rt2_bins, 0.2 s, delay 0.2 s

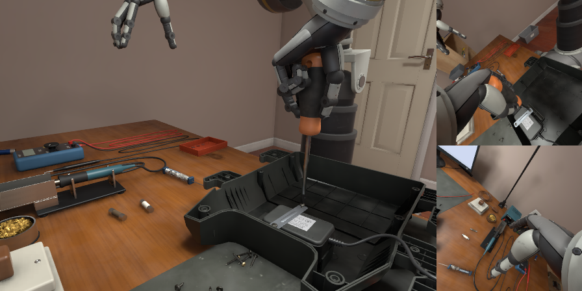R 594 -69 279, 0 0 -100, 100 0 0, 81, tips 13 -10 103, 18 89 104, 3 90 105, -11 90 102, -24 88 86. L 520 234 191, -13 8 -99, 9 99 7, 20, tips 12 -23 104, 20 -54 104, 5 -56 104, -9 -36 47, -18 -35 43. Camera 836 427 254, -61 -73 -30, -77 63 1

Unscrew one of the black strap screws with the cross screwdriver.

0 128 128 128 128 128 128 0 128 128 128 128 128 128 128 128 128 128 128 128 128 128 128 126 129 120 128 128 128 240 128 128 128 128 128 128 128 128 128 128 128 128 128 128 128
